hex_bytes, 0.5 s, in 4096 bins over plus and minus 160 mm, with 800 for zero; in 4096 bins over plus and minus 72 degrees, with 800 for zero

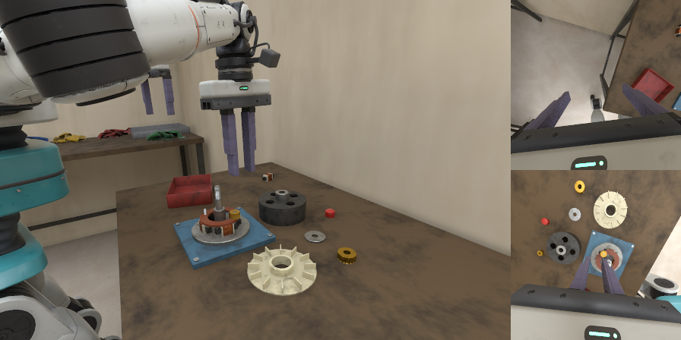R -34 145 503, 0 100 0, -79 0 -61, 28. L -351 53 969, 0 100 0, 78 0 -63, 128. Base. Camera 292, -1 29 96, 100 5 0

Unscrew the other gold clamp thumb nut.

84491CB9980B80391EC86800800800800800800000800800800
